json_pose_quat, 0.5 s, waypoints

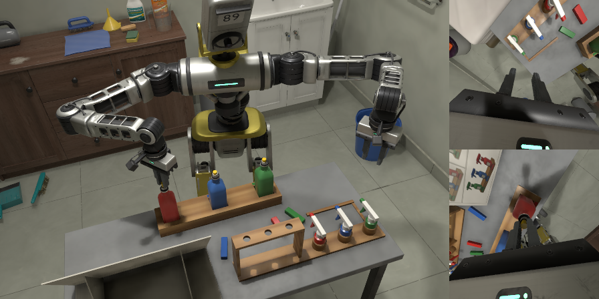R 330 -224 208, 0 -1 -100, -59 -81 0, 13. L 370 410 282, 0 0 -100, -64 -77 0, 34. Base. Camera 1196 -18 1101, -74 0 -67, 5 100 -6
{"right": {"position": [0.330, -0.224, 0.208], "rotation": [0.003, 0.951, -0.308, 0.001], "gripper": 0.013}, "left": {"position": [0.370, 0.410, 0.282], "rotation": [0.001, 0.940, -0.342, 0.001], "gripper": 0.034}, "base": [0.000, 0.000, 0.000]}

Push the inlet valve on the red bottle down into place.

{"right": {"position": [0.330, -0.224, 0.201], "rotation": [0.002, 0.951, -0.308, 0.002], "gripper": 0.010}, "left": {"position": [0.370, 0.411, 0.281], "rotation": [-0.001, 0.939, -0.345, 0.001]}}
